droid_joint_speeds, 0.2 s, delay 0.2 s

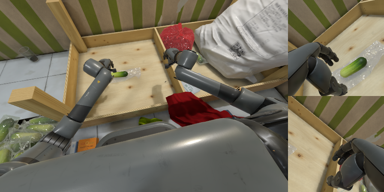R joints 8 58 -33 115 8 -49 60, 583 -274 239, 26 0 -97, 97 -1 26, 40, tips 17 18 123, 26 75 125, 6 75 124, -15 75 121. L joints 21 21 -35 93 6 -59 38, 632 93 187, 12 -7 -99, -98 14 -13, 62, tips 17 -7 123, 27 -86 125, 6 -86 125, -16 -86 121. Torso joints 29. Camera 112 -14 764, 45 -10 -89, -22 -97 0

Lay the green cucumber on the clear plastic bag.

done
